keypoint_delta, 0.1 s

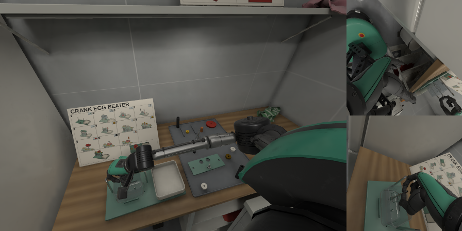R -205 537 291, -8 99 7, -96 -10 27, 0, tips 18 37 106, 22 52 108, 6 45 63, -10 43 56, -22 42 51. L -344 667 11, 55 -18 82, -6 -98 -18, 96, tips 15 12 123, 21 -106 124, 4 -106 125, -13 -107 122, -28 -104 102. Base. Head -34 36. Camera 1501, 0 59 81, 100 0 0

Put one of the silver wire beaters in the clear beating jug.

R500502499t500499500i498501500m500500500r500500500l501499501 L500500500 B500500500
